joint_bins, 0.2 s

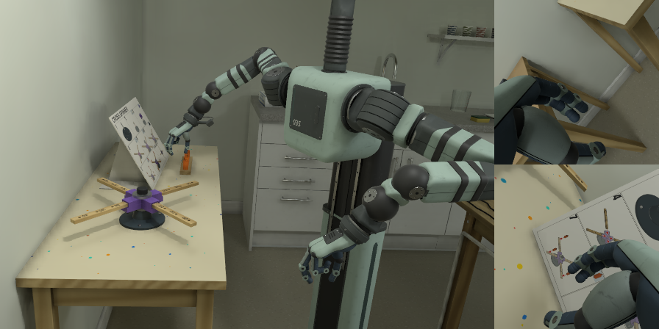R joints 62 120 79 99 16 -18 -100, 247 -595 120, 1 1 -100, 100 -1 1, 45, tips 13 10 104, 20 68 105, 5 69 105, -9 34 55. L joints 121 117 48 139 54 14 -103, 301 319 117, -1 1 -100, -88 48 1, 34, tips 12 -16 104, 20 -63 106, 5 -63 105, -8 -34 56. Torso joints 796. Base. Camera 877 919 620, -50 -81 -31, -86 51 7

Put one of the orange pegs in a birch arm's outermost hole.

129 123 112 88 117 88 112 144 128 128 128 128 128 128 128 128 128 128 128 128 128 128 128 128 128 128 128 111 128 128 128 128 128 128 128 128 128 128 128 128 128 128 128 128
